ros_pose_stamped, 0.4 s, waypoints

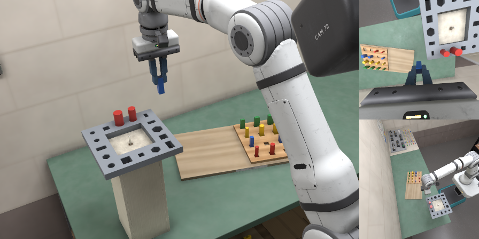R 658 26 1196, 1 -1 -100, 19 98 0, 14. Camera -229 483 1738, 72 -41 -56, -54 -84 -7
pose: {position: {x: 0.6580, y: 0.0257, z: 1.1957}, orientation: {x: 0.095, y: 0.995, z: -0.002, w: 0.007}}
gripper: {position: 0.0140}

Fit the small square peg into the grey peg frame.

pose: {position: {x: 0.6658, y: 0.1840, z: 1.1963}, orientation: {x: 0.057, y: 0.998, z: 0.002, w: 0.003}}
gripper: {position: 0.0084}
